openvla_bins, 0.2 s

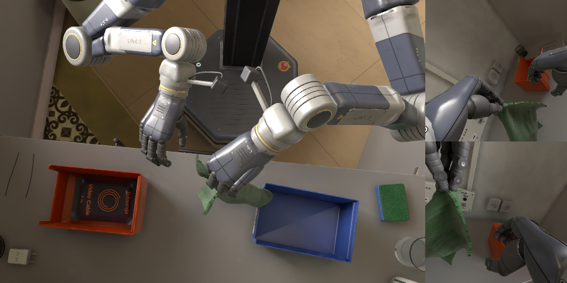R -86 22 882, 11 62 78, -58 68 -46, 44, tips 15 17 124, 21 76 125, 4 77 125, -12 77 122, -27 79 109. L 14 63 768, -16 39 91, 81 -47 35, 0, tips 13 -42 126, 22 -52 126, 4 -53 128, -12 -47 122, -28 -49 109. Camera 1067, 0 -19 -98

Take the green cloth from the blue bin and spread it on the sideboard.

135 128 127 127 136 147 118 128 128 128 128 128 128 128 128 128 128 128 128 128 128 128 128 128 128 128 128 128 0 128 128 128 128 128 128 128 128 128 128 128 128 128 128 128
